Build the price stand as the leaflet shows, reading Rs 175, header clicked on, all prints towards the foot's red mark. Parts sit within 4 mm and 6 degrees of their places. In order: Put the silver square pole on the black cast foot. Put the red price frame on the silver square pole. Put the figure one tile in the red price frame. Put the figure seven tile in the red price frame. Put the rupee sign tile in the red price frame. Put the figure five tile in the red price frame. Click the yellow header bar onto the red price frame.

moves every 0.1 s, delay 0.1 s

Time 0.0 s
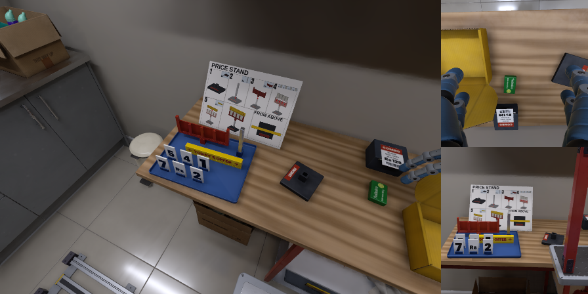C549 R625600308500600500409500541126t518426647i518574647m482574647r482426647e577475257 E524549

hold
B500505504
B500518514
B500534528
B501548539
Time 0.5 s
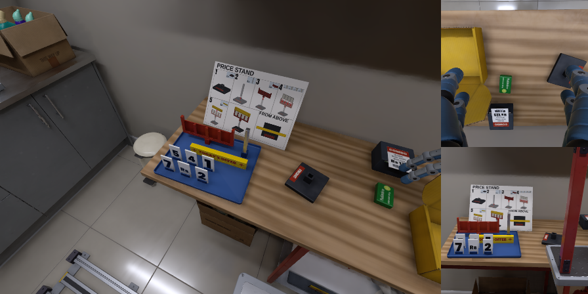C549 R625600308500600500409500541126t518426647i518574647m482574647r482426647e579475255 E524549

B502554544
B504553543
B505543535
B503527523
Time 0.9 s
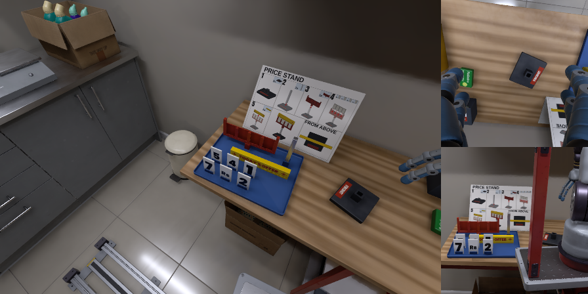C549 R625600308500600500409501541126t518426647i518574647m482574647r482426647e580475254 E524549

hold
hold
hold
hold
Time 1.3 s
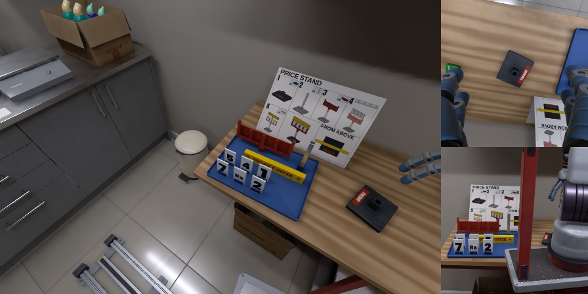C549 R625600308500600500409500541126t518426647i518574647m482574647r482426647e576475257 E524549

hold
hold
E496500
E476499
E445498
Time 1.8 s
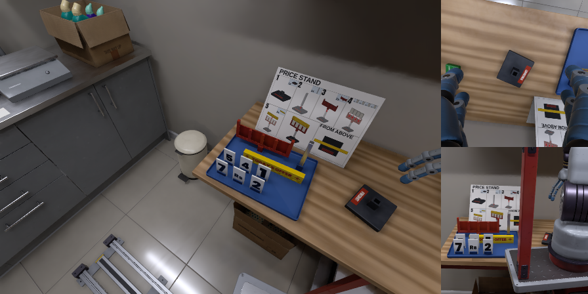C549 R624600309500600500409500540126t518426647i518574647m482574647r482426647e577475257 E524549

E410497
E386496
E378496
E390496
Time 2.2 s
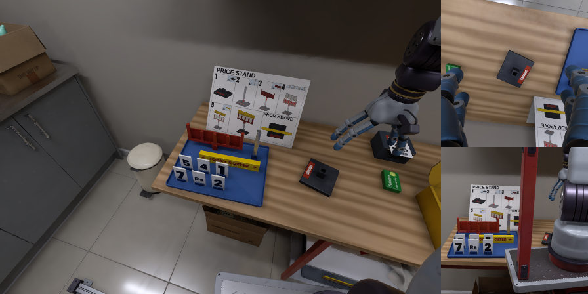C548 R588600348500600500400500506126t518426647i518574647m482574647r482426647e562475283 E503548

E419498
hold
hold
hold
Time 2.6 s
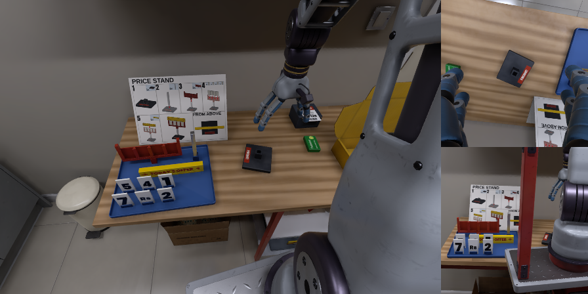C548 R544600371500600500404500473126t518426647i518574647m482574647r482426647e541475301 E484547

hold
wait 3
R495500503t500503500i500497500m500497500r500503500
R488501506t500507500i500493500m500493500r500507500
R482502510500501500500t500510500i500491500m500491500r500509500
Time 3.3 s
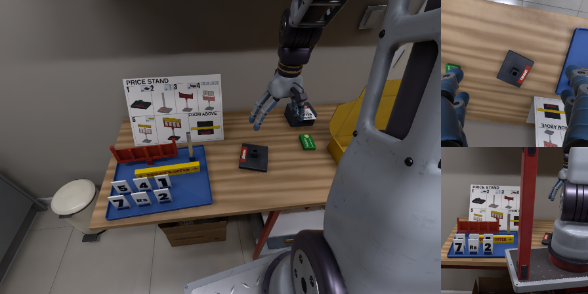C548 R542600372500600500404500472126t518427647i518573647m482573647r482427647e540475302 E483547

R478502511t500510500i500490500m500490500r500510500
R473502514500501500500t500509500i500490500m500490500r500510500
R469502516500502500500t500507500i500489500m500489500r500511500
R466503518t500505500i500489500m500489500r500511500
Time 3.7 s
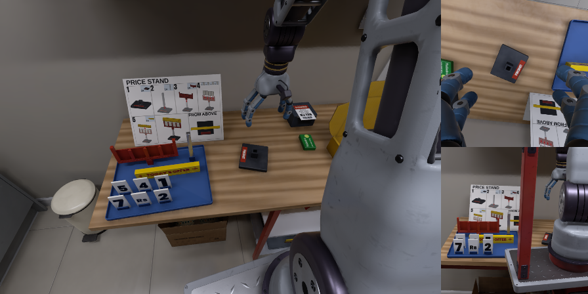C548 R533601377501600500404501473105t518440647i518560647m482560647r482440647e536477305 E483547

R464504518500502501500t500505500i500489500m500489500r500511500
R463505517t500506500i500489500m500489500r500511500
R462506516500502500500t500507500i500489500m500489500r500511500
R461507515t500508500i500489500m500489500r500511500
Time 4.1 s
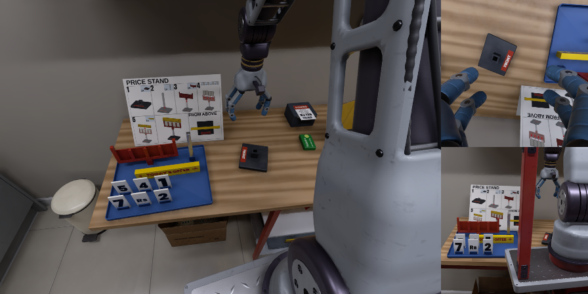C548 R518602384500600500403500476084t518447647i518547647m482547647r482453647e530481312 E483547

R461508514t500509500i500489500m500489500r500511500
R462509512500502501500t500509500i500489500m500489500r500511500
R462511511t500508500i500488500m500488500r500512500
R461512510t500509500i500488500m500488500r500512500
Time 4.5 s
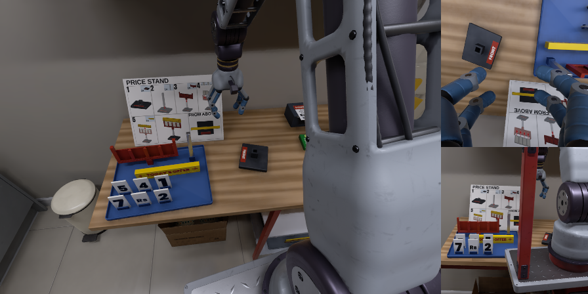C548 R502606390501600500403501478060t518458647i518534647m482534647r482466647e522486318 E483547

R461513509501501500500t500510500i500494500m500494500r500506500
R461513507501502500500t500511500i500495500m500495500r500505500
R462514506500502501500t500511500
R462514506500502501500t500506500
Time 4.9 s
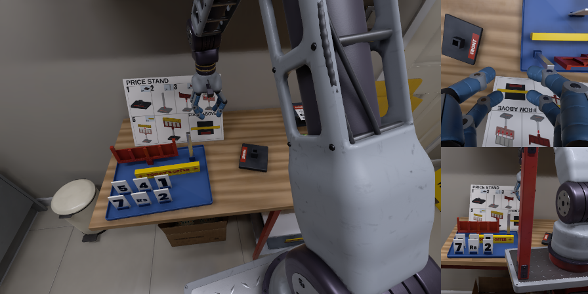C548 R486611394501600500402501480037t518470647i518524647m482524647r482476647e514492324 E483547

R463515507i500498499m500498499r500502499
R467518505t500503500i500499500m500499500r500501500
R474522504500501500500
R484523502
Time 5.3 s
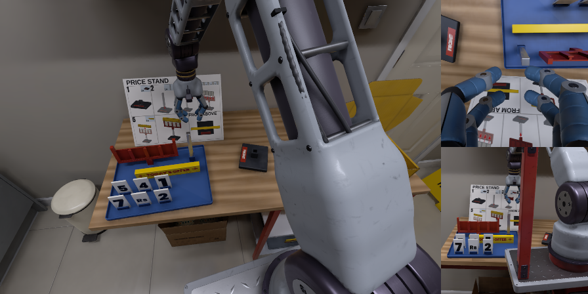C548 R471617396500600500402500482028t518477647i518521647m482521647r482479647e505499328 E483547

R491522502
R497518501
R499514500
R500507500
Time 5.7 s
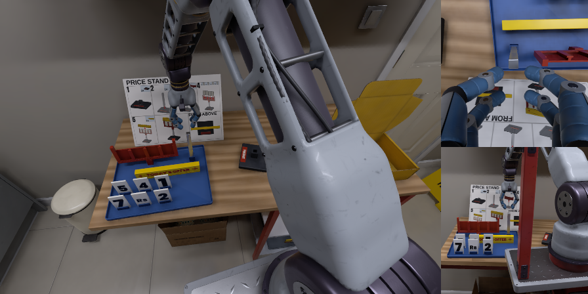C548 R466626397501600500402501483026t518479647i518521647m482521647r482479647e501505332 E483547

hold
hold
R500500500
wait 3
R501500500
hold
hold
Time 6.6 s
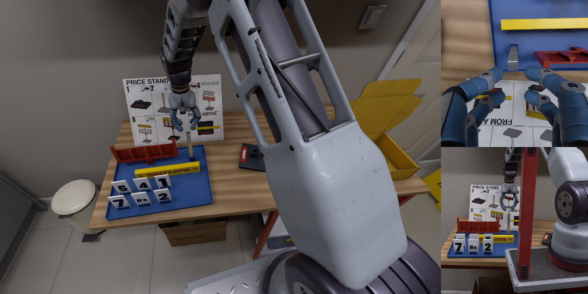C548 R466628397500600500402500482026t518479647i518521647m482521647r482479647e500506333 E483547

hold
R500508500
R501517500
R501525499
R501526499
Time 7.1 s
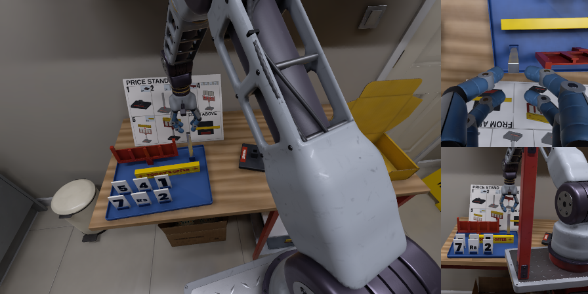C548 R467631397500600500402500482026t518479647i518521647m482521647r482479647e500508334 E483547

R500523499
R500517500
R500508500
hold
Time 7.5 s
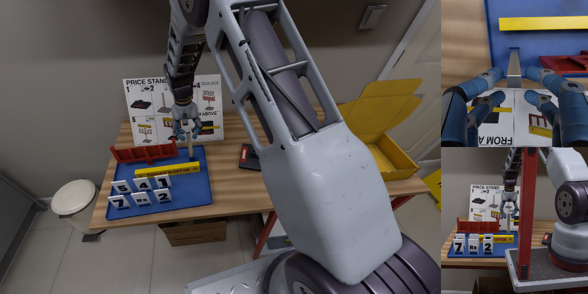C548 R467640397500600500402500482026t518479647i518521647m482521647r482479647e498513337 E483547

hold
R500500500
Rt500503500i500497500m500497500r500503500
Rt500506500i500494500m500494500r500506500
Rt500506500i500494500m500494500r500506500
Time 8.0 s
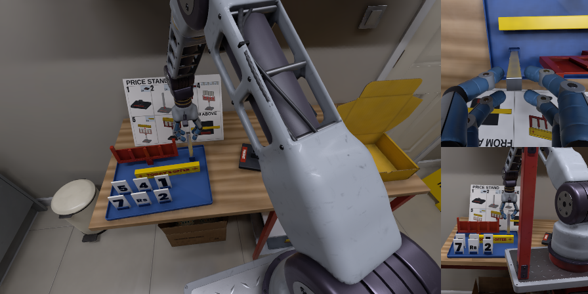C548 R467641397500600500402500482023t518481647i518520647m482520647r482480647e498513337 E483547

Rt500506500i500494500m500494500r500506500
Rt500506500i500494500m500494500r500506500
Rt500501499i500499499m500494499r500506499
Rt500500499m500494499r500506499
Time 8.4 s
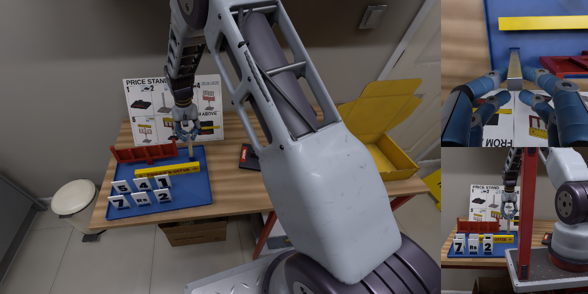C548 R467641397500600500402500482013t518486648i518515648m482512647r482488647e498513337 E483547

Rm500494500r500506500
Rm500495500r500505500
Rt500502499i500498499m500499499r500501499
Rt500512495i500483493m500485492r500515492
Rt500522489i500469484m500472482r500528482
R500499500t500528484i500461475m500464474r500536474
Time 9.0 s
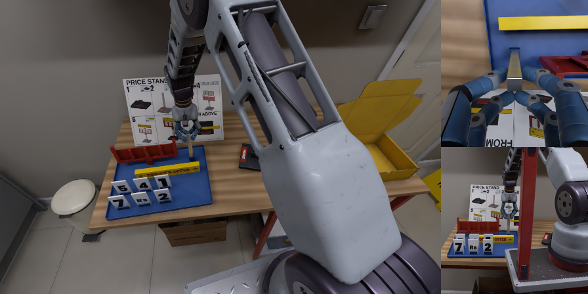C548 R467641397500600500402500482012t518487646i518515646m482506646r482494646e498513337 E483547

R500496500
R500491500
R500486500
R500484500
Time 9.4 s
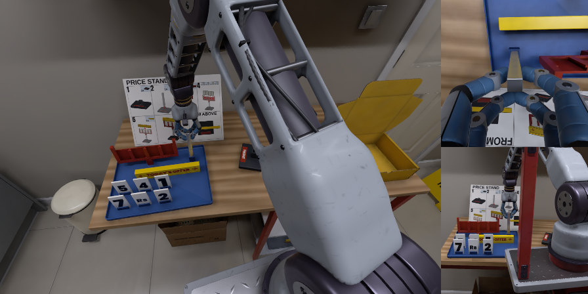C548 R467639397500600500402500482009t518488646i518513646m482505645r482495645e498512337 E483547

R500482500
R500481500
R500478500
R503476501
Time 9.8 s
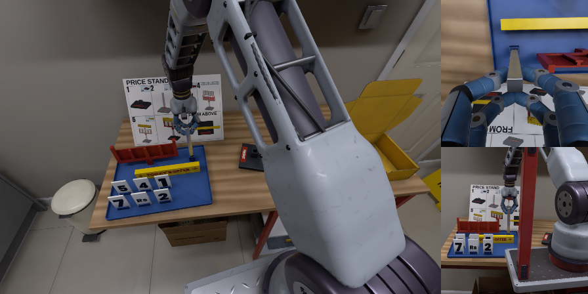C548 R467632397500600500402500482009t518488646i518513646m482505645r482495645e500508334 E483547

R516477501500502500500
R531482502500505500500
R545490502500507501500
R552496503500508500500
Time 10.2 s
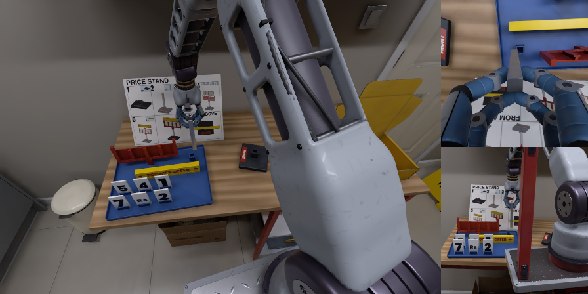C548 R473623397500600500401500486009t518488646i518513646m482505645r482495645e505502331 E483547

R556499503499509500500
R556499503500509500500
R556500503500509500500
R556500502500509500500
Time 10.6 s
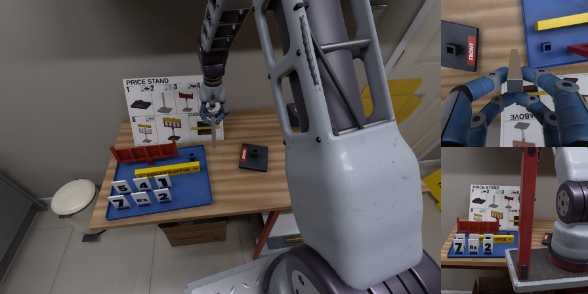C548 R495622399499600500400499498009t518488646i518513646m482505645r482495645e517498331 E483547

R555500502500509500500
R554499502500509499500
R548500502500508499500
R541501503500507500500
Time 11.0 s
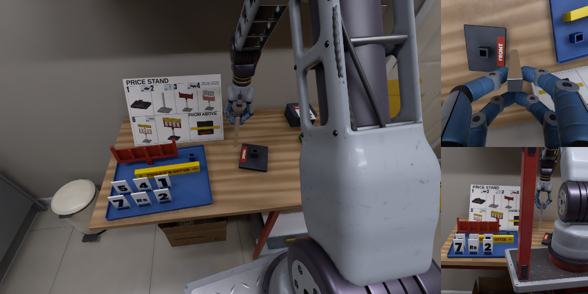C548 R518622399499600500401499511009t518488646i518513646m482505645r482495645e529495331 E483547

R527506502500504500500
R514511501500502499500
R504510500
hold
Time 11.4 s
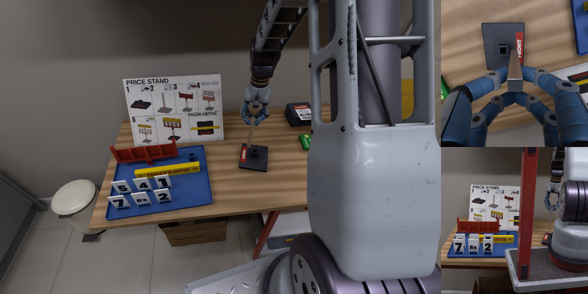C548 R530625400499600500402499517009t518488646i518513646m482505645r482495645e535496333 E483547

hold
R500500500
R501500500
R506501499
R511502497500501501500
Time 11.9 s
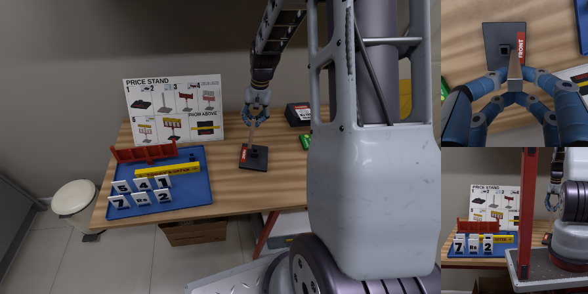C548 R531626400500600500402500518009t518488646i518513646m482505645r482495645e535497333 E483547

R515503497
R515504497
R510506498
R505507499
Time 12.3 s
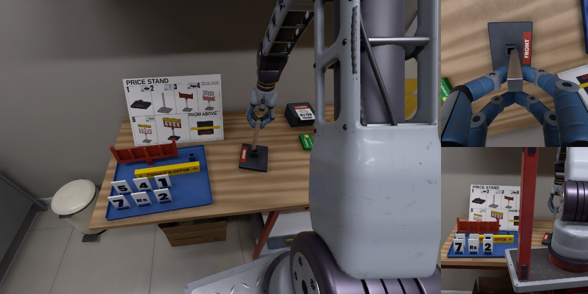C548 R536627399499600500402499518009t518488646i518513646m482505645r482495645e538497333 E483547

R501505500
R500502500
hold
hold
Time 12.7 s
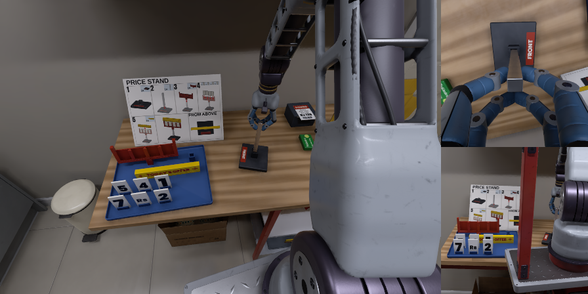C548 R537629399499600500402499518009t518488646i518513646m482505645r482495645e539498334 E483547

hold
R501500500
R501502500
R500504499
R500505499
R500505500
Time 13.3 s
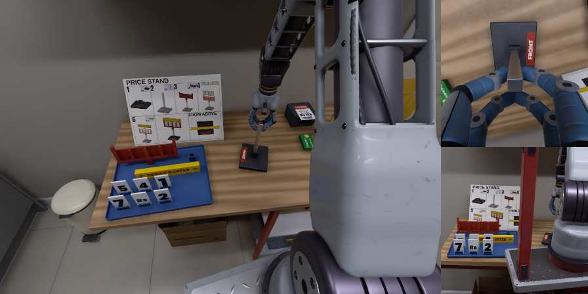C548 R537630398499600500402499518009t518488646i518513646m482505645r482495645e539498335 E483547

R500506500
R500506500
R500506500
R500506500
